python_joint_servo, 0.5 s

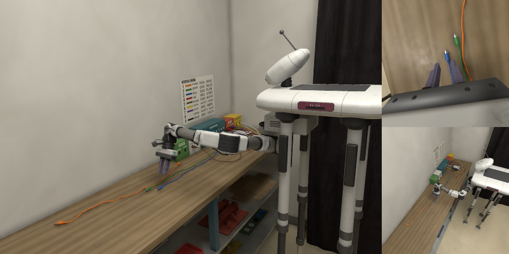R joints -86 106 88 96 99 94 -98, 659 407 91, 1 42 -91, 100 -2 0, 26. Torso joints 557. Base. Camera -293 1315 668, 61 -75 -26, -78 -62 -7
arm.servo_j([-1.508, 1.842, 1.540, 1.681, 1.722, 1.635, -1.718])
arm.gripper.move(0.026)
torso.move(0.557)
base.move(0.000, 0.000, 0.000)

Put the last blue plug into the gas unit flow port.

arm.servo_j([-1.504, 1.819, 1.573, 1.680, 1.751, 1.617, -1.744])
